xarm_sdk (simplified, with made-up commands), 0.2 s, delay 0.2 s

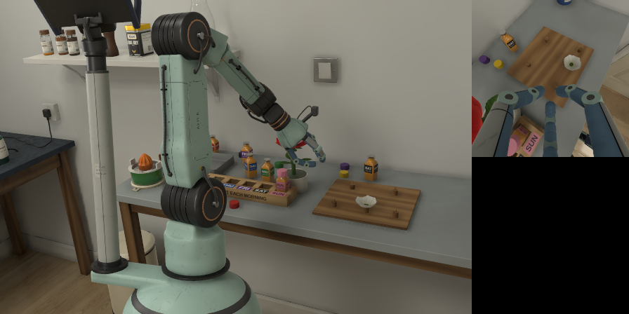R 334 -234 163, 25 -59 -77, -94 4 -33, 22, tips 0 -19 147, 16 9 146, -17 10 146. Base. Camera -973 -440 702, 88 31 -37, 30 -95 -7
arm.set_servo_cartesian([334.2, -234.1, 163.5, -156.7, -33.2, -105.6])
arm.set_gripper_position(130)
arm.move_thumb(0.0, -18.6, 146.9)
arm.move_index(16.3, 9.5, 146.4)
arm.move_middle(-16.7, 9.6, 146.5)
base.move(0.0, 0.0, 0.0)

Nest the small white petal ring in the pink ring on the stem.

arm.set_servo_cartesian([309.5, -306.0, 122.0, -159.6, -30.8, -116.5])
arm.move_index(16.3, 9.6, 146.3)
arm.move_middle(-16.7, 9.8, 146.4)
base.move(-0.1, -0.2, 0.0)
